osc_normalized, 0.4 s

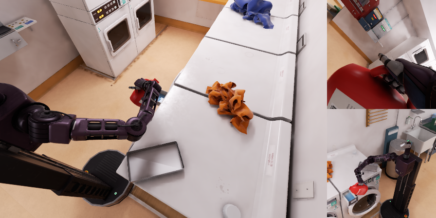R 543 -199 87, 25 32 -91, 14 92 36, 0, tips 55 80 67, 19 31 53, 4 30 46, -10 29 42, -23 29 48. Camera 65 -646 805, 48 27 -84, 47 -88 -2

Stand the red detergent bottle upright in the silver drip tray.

[-0.026, -0.032, 0.051, -0.157, -0.386, 0.041, 0.99, 0.000, 0.000, 0.000, 0.000, 0.000, 0.000, 0.000, 0.000, 0.000, 0.000, 0.000, 0.000, 0.000, 0.000, 0.000]
